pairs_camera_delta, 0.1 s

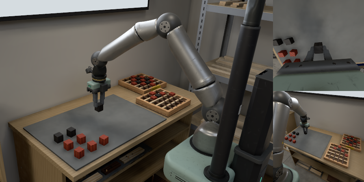R -184 60 1323, -7 91 40, 67 -26 70, 30. Camera 1530, 6 -91 -40

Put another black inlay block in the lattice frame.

position x=+42 y=-19 z=+30 rotation rx=+0.0 ry=+0.1 rz=-0.2 grip=-29
